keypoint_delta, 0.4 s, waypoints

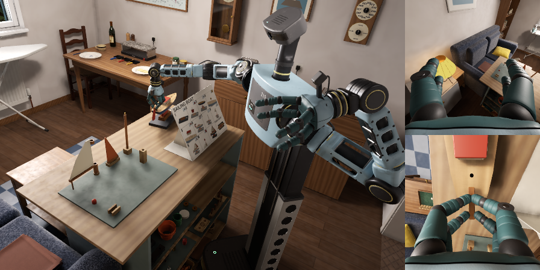R -206 768 1492, 2 100 8, 94 1 -33, 0, tips 19 -8 128, 19 5 127, -19 10 130, -19 -13 130. L 181 307 549, -93 33 -14, -16 -2 99, 112, tips 19 66 131, 19 -66 131, -19 -66 131, -19 66 131. Base. Camera 924, 5 54 84, 100 -8 0

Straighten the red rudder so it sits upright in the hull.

R497502489506497520506497520t500508496i500487493m500480489r500521489 L500500500 B500500500
